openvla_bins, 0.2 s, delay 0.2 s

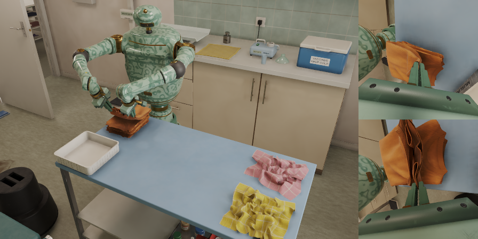R -388 -61 1770, 37 59 72, -33 80 -50, 6. L -253 -29 1709, 5 51 86, -47 77 -43, 3. Base. Camera 1001, -2 -85 -52

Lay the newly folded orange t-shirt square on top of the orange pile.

128 128 128 128 128 128 9 128 128 128 128 128 128 0 128 128 128
